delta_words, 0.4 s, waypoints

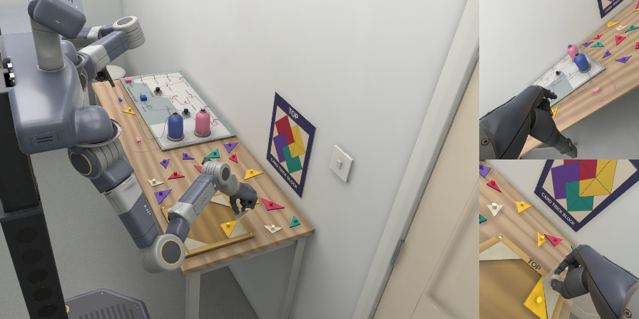R 81 1019 1139, 1 100 1, 83 -1 55, 2, tips 15 34 124, 16 57 125, 7 44 67, -10 41 59, -21 41 54. L -504 873 1665, 0 100 0, -89 0 -45, 72, tips 15 12 123, 15 -106 124, 6 -44 74, -10 -40 66, -22 -39 60. Base. Camera 1094, 4 58 81, 100 -8 0

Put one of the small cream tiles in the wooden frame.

R left 53 down 5 near 54 cw 15 close 2t500504498i501495499m500500500r500500501l500499501 L right 1 tipaway 0 close 1t500500500i500500500m500500500r500500500l500500500 B500500500
